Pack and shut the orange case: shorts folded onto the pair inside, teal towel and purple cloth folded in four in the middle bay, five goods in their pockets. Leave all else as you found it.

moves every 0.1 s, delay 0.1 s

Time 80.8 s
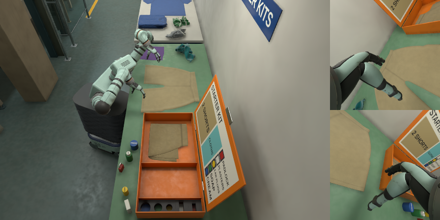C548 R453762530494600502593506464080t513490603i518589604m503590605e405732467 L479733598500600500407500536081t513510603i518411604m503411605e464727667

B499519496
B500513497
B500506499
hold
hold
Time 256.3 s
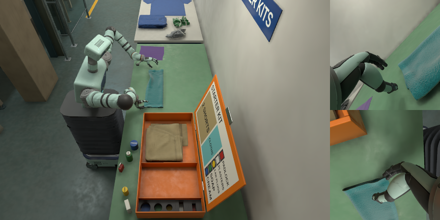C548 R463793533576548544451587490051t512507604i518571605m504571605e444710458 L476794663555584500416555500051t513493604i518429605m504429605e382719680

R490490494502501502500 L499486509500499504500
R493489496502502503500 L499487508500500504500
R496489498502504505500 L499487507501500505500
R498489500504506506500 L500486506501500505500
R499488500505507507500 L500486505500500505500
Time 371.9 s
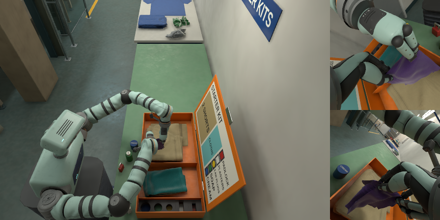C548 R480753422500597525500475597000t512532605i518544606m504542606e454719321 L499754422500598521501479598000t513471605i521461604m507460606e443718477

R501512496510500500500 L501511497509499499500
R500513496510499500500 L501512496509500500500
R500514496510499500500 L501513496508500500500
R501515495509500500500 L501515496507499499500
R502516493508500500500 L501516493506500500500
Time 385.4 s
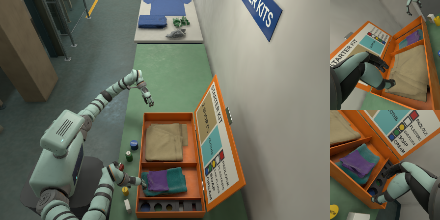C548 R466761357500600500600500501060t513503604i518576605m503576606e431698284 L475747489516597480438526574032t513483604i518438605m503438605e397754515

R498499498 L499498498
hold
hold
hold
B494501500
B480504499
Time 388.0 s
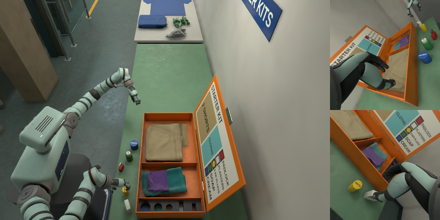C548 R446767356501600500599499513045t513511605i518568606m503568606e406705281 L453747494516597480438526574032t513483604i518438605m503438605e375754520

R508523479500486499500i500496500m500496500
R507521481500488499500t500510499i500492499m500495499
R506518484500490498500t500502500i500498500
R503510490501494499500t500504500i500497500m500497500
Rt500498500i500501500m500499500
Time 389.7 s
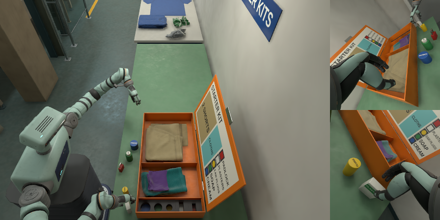C548 R451786345502600501592498539037t513514604i518565605m503564605e400719270 L453747493516597480438525574032t513483604i518438605m503438605e375754520

R499514500
R499509499
hold
hold
hold
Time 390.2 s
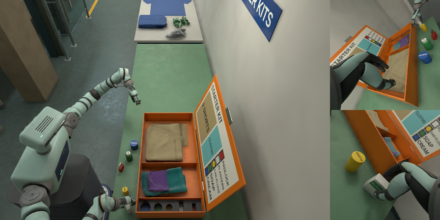C548 R451793345502600501592498539037t513514604i518565605m503564605e402723271 L453747493516597480438526574032t513483604i518438605m503438605e375754520

Rt500505500i500495500m500495500
hold
hold
Rt500504500i500496500m500495500
Rt500503500i500496500m500495500
Rt500503500i500496500
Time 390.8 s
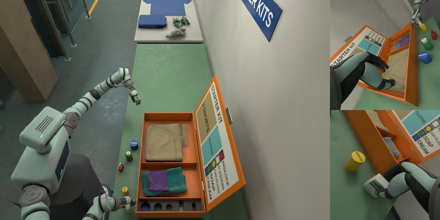C548 R452793345502600501592498539026t513520604i518559605m503558605e402723271 L453747493516597480438525574032t513483604i518438605m503438605e375754520

Rt500503500i500496500m500495500
Rt500504500i500496500m500495500
Ri500496500m500495500
Rt500499500i500495500m500501500
Rt500503499i500499499m500499499
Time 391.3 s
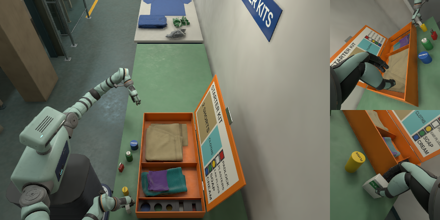C548 R452792345502600501592498539019t513522605i518554605m503553606e402723271 L453747493516597480438525574032t513483604i518438605m503438605e375754520

Rt500508498i500497499m500498499
Rt501510498m500497499
Ri500496499m500497499
Ri500495499m500496499
hold
hold
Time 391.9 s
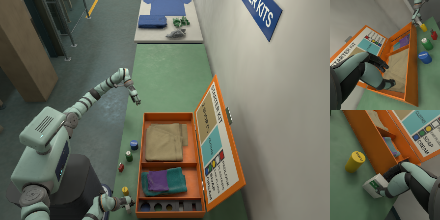C548 R451793345502600501592498539018t513523604i518554605m503553605e402723271 L453747493516597480438526574032t513483604i518438605m503438605e375754520

R498489499
R497479499
R496473500e494485501
R497471500e494483502
R499469500499501500500
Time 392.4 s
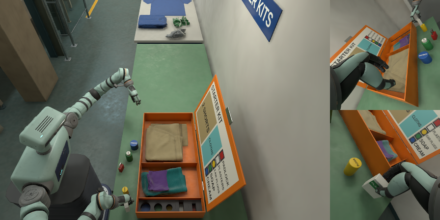C548 R451785345502600501592498539018t513523604i518554605m503553606e399718270 L453747493516597480438525574032t513483604i518438605m503438605e375754520

R501467499499503500500
R503464499500504500500
R505464500501504500500
R509472500500505500500
R514480499500506500500
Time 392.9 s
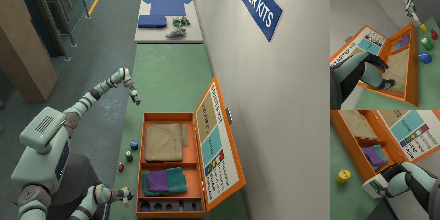C548 R452767345502600501594498534018t513523604i518554605m503553606e396710271 L453747493516597480438525574032t513483604i518438605m503438605e375754520

R524487499500507500500
R534490499500508500500
R540493499500508499500
R543495499500508499500
R542497499500507499500
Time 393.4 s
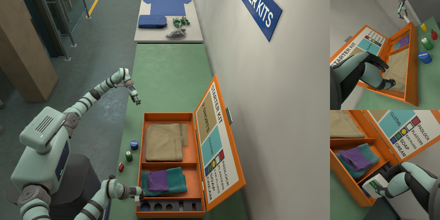C548 R470760345501600500598499519018t513523604i518554605m503553606e403708277 L453747493516597480438525574032t513483604i518438605m503438605e375754520

R539500499500506499500e521503520
R538502498500505499500e521503522
R539503498500505499500
R538506498500505499500
R537508498499504498500
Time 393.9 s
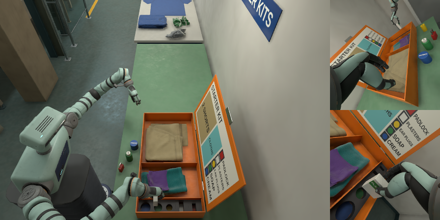C548 R493761345500600500600500508018t513523604i518554605m503553606e415710289 L453747494516597480438525574032t513483604i518438605m503438605e375754520

R535508498499504498500
R533509498500504499500
R531510498500503499500
R530511498500502499500
R528514498
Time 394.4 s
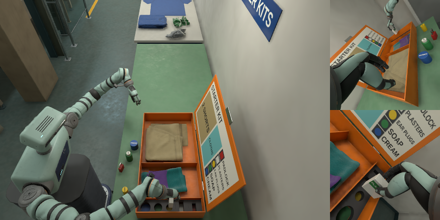C548 R512766344501600500600499502018t513523604i518554605m503553606e425717301 L453747494516597480438525574032t513483604i518438605m503438605e375754520

R526517498
R520520498t499508498
R513521498
R507521498
R503520498
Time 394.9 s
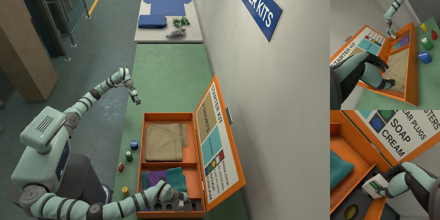C548 R524777344501600500600499501018t513523604i518554605m503553606e431728314 L453747494516597480438525574032t513483604i518438605m503438605e375754520

R500512498
R498503498500500499500
hold
hold
hold
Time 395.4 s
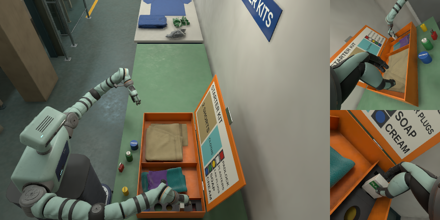C548 R525782344502600500600498501018t513523604i518554605m503553606e431732315 L453747494516597480438526574032t513483604i518438605m503438605e375754520

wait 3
R497498499
hold
hold
R498499499
R499501499500499499500
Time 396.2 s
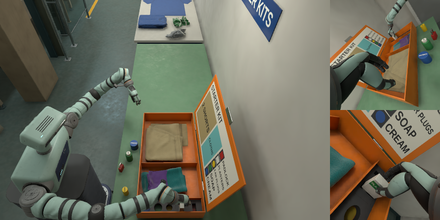C548 R525782344502600500600498501018t513523604i518554605m503553606e431732315 L453747494516597480438526574032t513483604i518438605m503438605e375754520

R499503498500497498500t501508498m501496498
R499503498
R499504499501499499500
R498504500
R498504499
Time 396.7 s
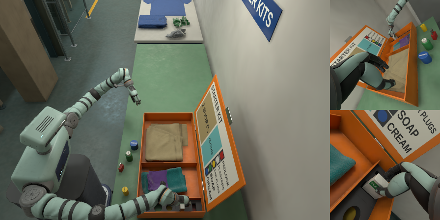C548 R525784343504600500600496504017t513523604i518553605m504553605e431733314 L453747493516597480438526574032t513483604i518438605m503438605e375754520

R498505498
R498506498
R498506498
R498498498
hold
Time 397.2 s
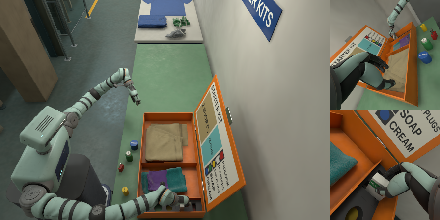C548 R525786344504600500600496504017t514523604i518554605m504553605e431735314 L453747494516597480438526574032t513483604i518438605m503438605e375754520

hold
hold
hold
hold
R498498499
R498496500502499500500
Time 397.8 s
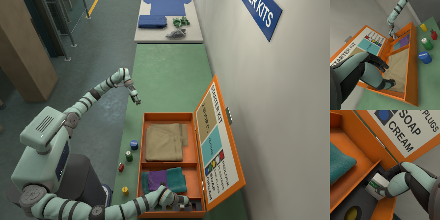C548 R525786343504600500600496504018t514523604i518554605m504553605e431734314 L453747494516597480438526574032t513483604i518438605m503438605e375754520

R498495501504499500500
R498496500505499500500
R498497499505499501500
R498497499505500500500
R498498499505500500500
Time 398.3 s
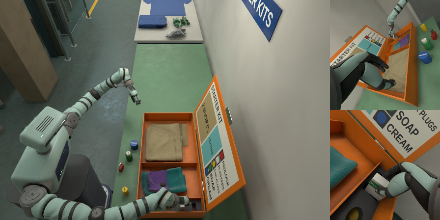C548 R525785344503600507600497506018t514523604i518554605m504553605e431735313 L453747493516597480438526574032t513483604i518438605m503438605e375754520

R498499498505500500500
R498500498505500500500
R497500498504499500500
R498499498504500499500
R498500498504500499500
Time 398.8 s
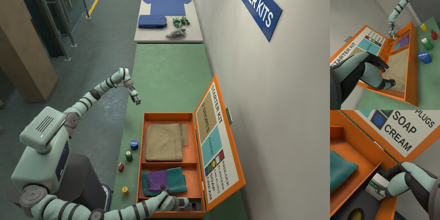C548 R525785344502599516600497506018t514523604i518554605m504553605e431737311 L453747494516597480438526574032t513483604i518438605m503438605e375754520

R498502498503500500500
R498503497503500500500
R498504497503500500500
hold
hold
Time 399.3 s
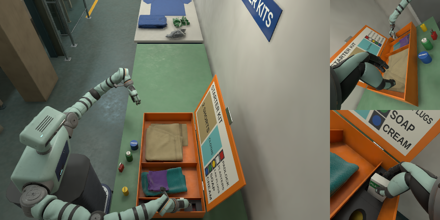C548 R525786344503597522600496505017t514523604i518554605m504553605e430739309 L453747494516597480438526574032t513483604i518438605m503438605e375754520

Rt498507498i499495498
R498499498
R498496498
R498495499
R498494500
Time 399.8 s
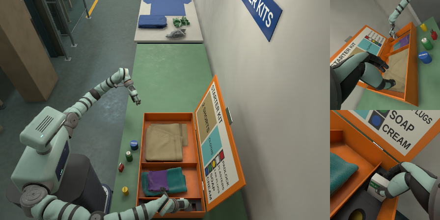C548 R525786343503597522600496505018t513522604i517553605m504552605e430738309 L453747494516597480438525574032t513483604i518438605m503438605e375754520

R497492500
R497492500
R498493500
R498494500
hold
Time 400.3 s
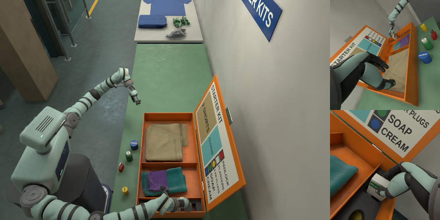C548 R525783344503597522600496505018t513522604i517553605m504553605e430737309 L453747494516597480438526574032t513483604i518438605m503438605e375754520

R498497499
hold
hold
R498499499502500500500
R498500498504501500500
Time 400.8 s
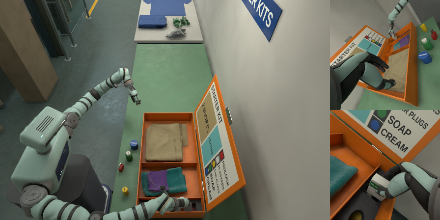C548 R525782344503597523600496505018t513522604i517553605m504553605e430737309 L453747494516597480438526574032t513483604i518438605m503438605e375754520

R498501498504501501500
R498500498504501501500
R498500499505501500500
R498500499505501500500t501508498
R498501498504500500500
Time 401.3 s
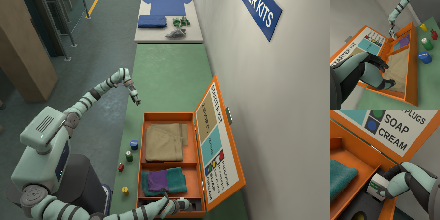C548 R525784344502595531600496503018t513522604i517553605m504553605e430738308 L453747494516597480438526574032t513483604i518438605m503438605e375754520

R498500498504500500500
hold
hold
hold
R497500499
R497502499
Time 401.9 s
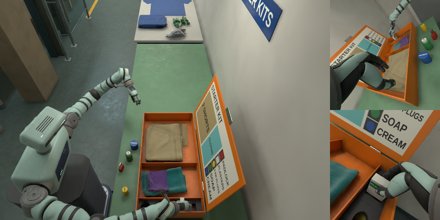C548 R525784343502594535600497503018t513522604i517553605m504553605e430740307 L453747494516597480438526574032t513483604i518438605m503438605e375754520

R497502499
R498502499
R498503499
R497503499
R498502499
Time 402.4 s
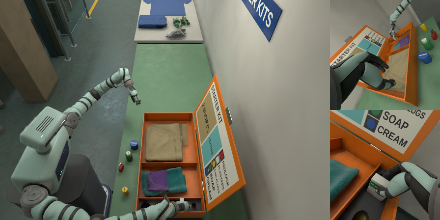C548 R525786343502594535600497503018t513522604i517553605m504553605e429741307 L453747494516597480438526574032t513483604i518438605m503438605e375754520

R498502499
R498502500
hold
hold
hold
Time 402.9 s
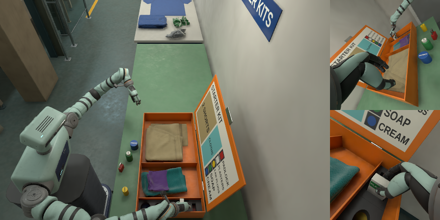C548 R525788343502594535600497503018t513522604i517553605m504553605e430742307 L453747494516597480438526574032t513483604i518438605m503438605e375754520

R497498499499500500500
R497500499498500500500
R498501499496500500500
R498501500495501500500
R498501500496501499500
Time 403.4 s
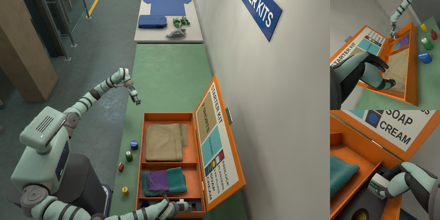C548 R525789343502595531600497503018t513522604i517553605m504553605e430742308 L453747493516597480438525574032t513483604i518438605m503438605e375754520

R498502500496500499500
R498502500496500500500
R498502500496500500500
R497502500496500500500
R497502500496500500500
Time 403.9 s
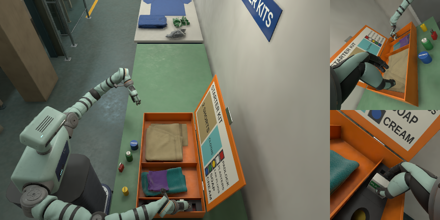C548 R525791343503597523600497503018t513522604i517553605m504553605e430741309 L453747494516597480438525574032t513483604i518438605m503438605e375754520

R498501499497500500500
hold
hold
Rt500506499i500497499m499498499
Rt500502500i500499500m500499500
Rt500499500i500501500m500501500
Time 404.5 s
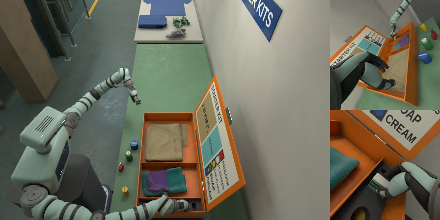C548 R525792343503598520600497503018t513522604i517553605m504553605e430741310 L453747494516597480438526574032t513483604i518438605m503438605e375754520

Rt500499500i500501500m501501500
Rt500498500i500502500m500502500
Rt500498500i500503500m500503500
Rt500494500i500506500m500507500
Rt500495500i500507500m500508500
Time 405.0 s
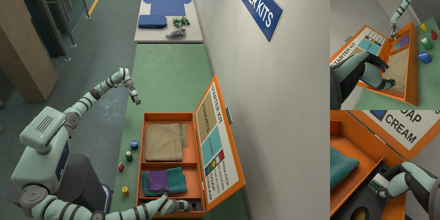C548 R525792343503598519600497503022t513520604i517555605m504555605e430741310 L453747494516597480438526574032t513483604i518438605m503438605e375754520

Ri500506500m500507500
hold
hold
hold
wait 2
R498485501497500499500
